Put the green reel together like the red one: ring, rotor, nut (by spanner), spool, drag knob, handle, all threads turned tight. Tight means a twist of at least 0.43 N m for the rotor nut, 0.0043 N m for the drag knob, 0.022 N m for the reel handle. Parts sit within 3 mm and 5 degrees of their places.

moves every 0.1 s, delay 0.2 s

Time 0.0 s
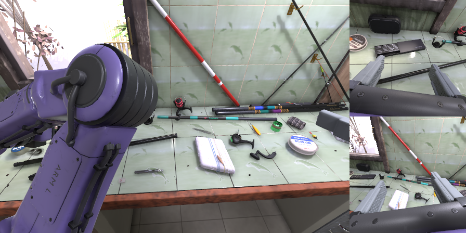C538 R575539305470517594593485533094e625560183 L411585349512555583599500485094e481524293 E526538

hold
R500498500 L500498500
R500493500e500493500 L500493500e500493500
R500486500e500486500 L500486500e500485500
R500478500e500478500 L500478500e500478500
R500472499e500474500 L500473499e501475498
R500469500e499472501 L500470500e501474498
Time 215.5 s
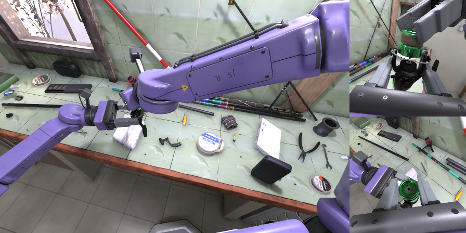C551 R467583339451562561578500562040e567513284 L471600336600500508508499400062e379600256 E491550

R500501497
hold
hold
R500501500
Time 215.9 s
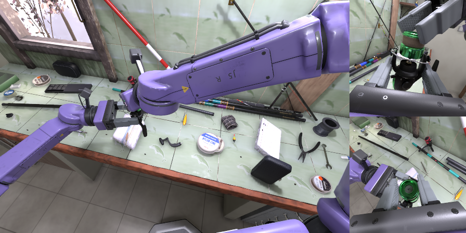C551 R467583338451562561578500562040e567513284 L471600336600499508508499400062e379600256 E491550

hold
R500502500
hold
R500502499
hold
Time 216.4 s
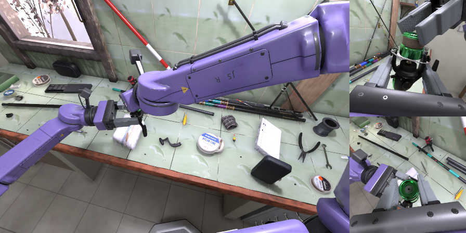C551 R467584338451562561578500562040e567513284 L471600336600499508508499400062e379600256 E491550

R500502499
hold
R501502500501500500500
hold
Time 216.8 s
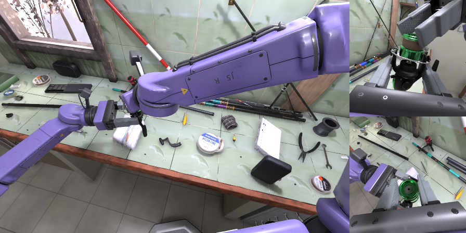C551 R467584338452562561578500562040e567514284 L471600336600499508508499400062e379600256 E491550

R501501500
R500501500
hold
R500501500
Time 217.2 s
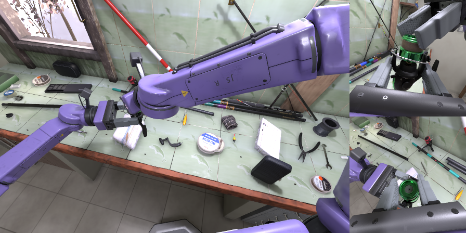C551 R467585338451562562578499562040e566514284 L471600336600499508508499400062e379600256 E491550

R500501500
R500502500
hold
R501501499
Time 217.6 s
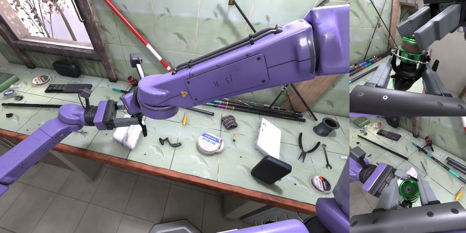C551 R467586338452562562578499562040e566514285 L471600336600499508508499400062e379600256 E491550

R501502499
hold
R500502500
R500502500
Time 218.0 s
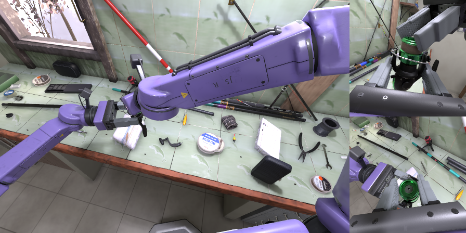C551 R467586338451562562578499562040e566514285 L471600336600499508508499400062e379600256 E491550

R500502500
R500502500500500500500
hold
hold
R500501500500500500500
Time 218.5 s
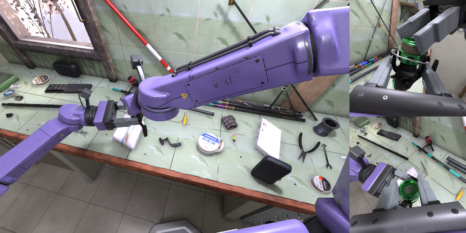C551 R467587338451562562578500562040e566514285 L470600336600499508508499400062e379600256 E491550

hold
R500500500 L500500500
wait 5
R500502499
R500503499
R500505499
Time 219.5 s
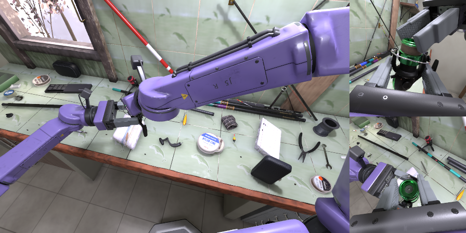C551 R467587339451561562578500562040e566514285 L470600336600499508508499400062e379600256 E491550

R500500500 L500499500
hold
hold
hold
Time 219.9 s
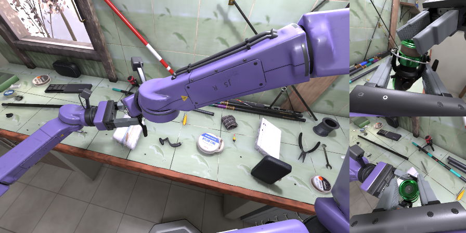C551 R467588338451561562578500562040e566514286 L470600336600499508508499400062e379600256 E491550

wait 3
R501500499
R501502499
R501504499
R501505500
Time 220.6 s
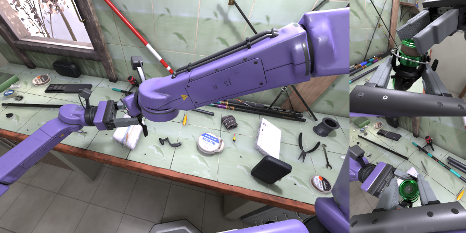C551 R467587338451561562578500562040e566514286 L470600336600499508508499400062e379600256 E491550

R500507500
R500506500
R500504500
R501502499
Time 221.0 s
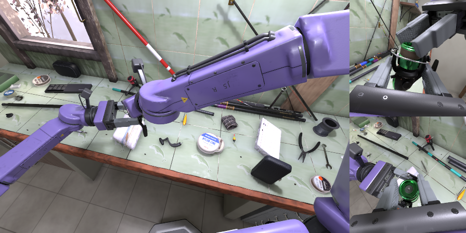C551 R467589339451561562578500562040e565515286 L470600336600499508508499400062e379600256 E491550

hold
hold
hold
hold
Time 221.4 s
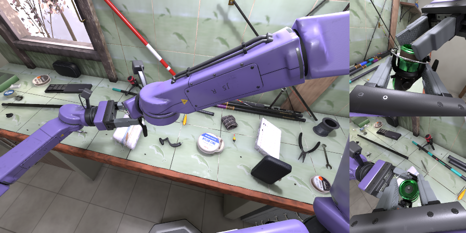C551 R467590338451561562578500562040e565515287 L470600336600499508508499400062e379600256 E491550

R500501500
R501503500
R501504500
R501505500
R501506500
R501507499
hold
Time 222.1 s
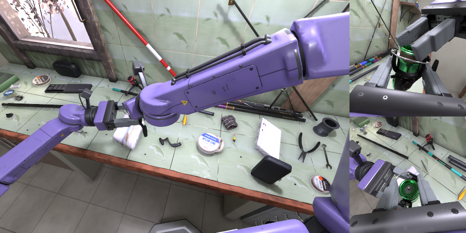C551 R467591339451561562578500562040e565516287 L470601336600500508508499400062e379600256 E491550

hold
hold
R500500500500500499500 L500500500500500500500
hold
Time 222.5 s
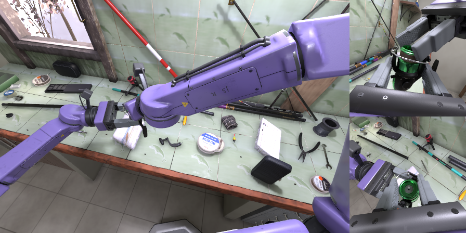C551 R467591338450561562578500562041e565516288 L470601336600500508508499400062e379600256 E491550

L500500500
hold
hold
R501500499500500500500
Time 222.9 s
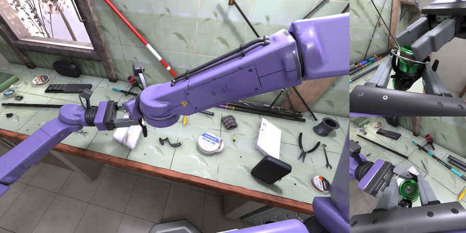C551 R467591339451561562578500562040e565516288 L470601336600500508508499400062e379600256 E491550

R501500499500500500510
R501500500500500499507
R500500500
hold
hold
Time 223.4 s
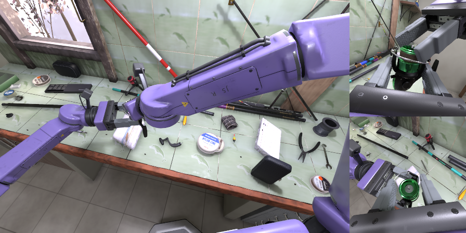C551 R467591338451561562578499562047e565516287 L470601336600500508508499400062e379600256 E491550

hold
R501486498
R503474495499501500492
R511476480498504500500
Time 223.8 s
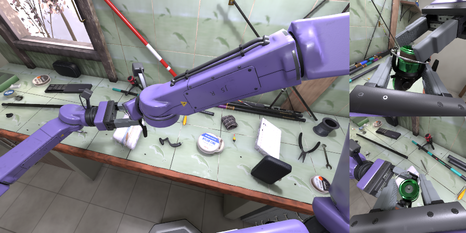C551 R467591338451561562578499562047e565516287 L470601336600500508508499400062e379600256 E491550

R520490465497507499500
R525511456496509498500e509491484
R524525458496510498500e503497495
R516536471496509499500
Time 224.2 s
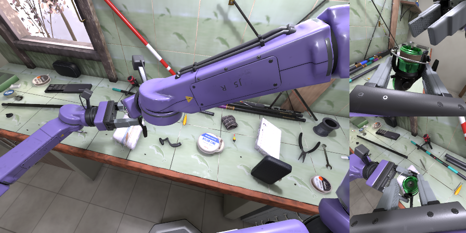C551 R470585332454563563581500559039e569512281 L470601336600500508508499400062e379600256 E491550

R508539485497507499500
R501535498498505499500
R498527503
R498515503
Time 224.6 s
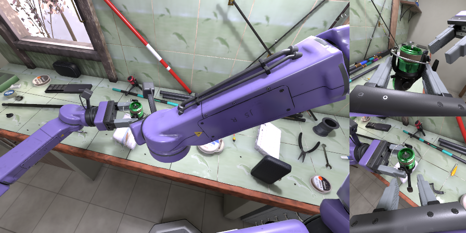C551 R477595321462566565587501550039e567512282 L470601336600500508508499400062e379600256 E491550

hold
R501501500
R501500500500500500473
hold
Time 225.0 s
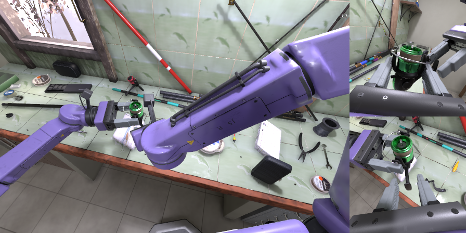C551 R476602322464567565588501548039e562514285 L470601336600500508508499400062e379600256 E491550

hold
hold
hold
hold
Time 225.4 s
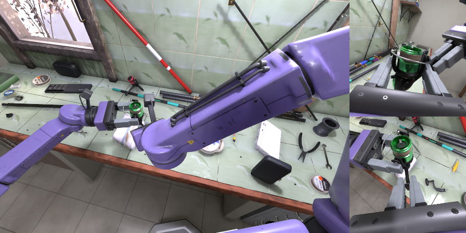C551 R476602322464567565588501548014e562514285 L470601336600500508508499400062e379600256 E491550

B500500502
B500500508
B500500517
B500500526
R499500499 L499499499 B500500535
B500500543
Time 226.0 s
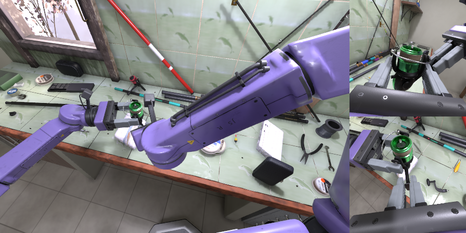C551 R476602322464567565588501548014e562514285 L470601336600500508508499400062e379600256 E491550

R499500499 L499500499 B500500551
R499500499500499500500 B500500557
B500500563
L499499499 B500500569
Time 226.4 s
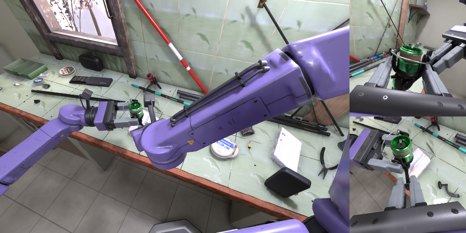C551 R476603322464567565588501548014e562514285 L470601336600500508508499400062e379600256 E491550

B500500574
B500500578
B500500581
B500500583
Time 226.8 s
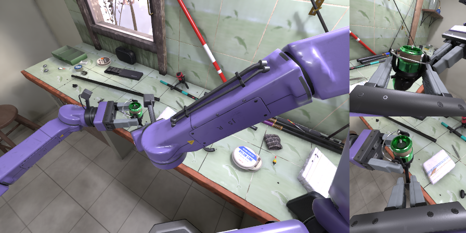C551 R476603322463567564587502548014e560514287 L470601336600500508508499400062e377600252 E491550

B500500584
B500500584
B500500584
B500500582
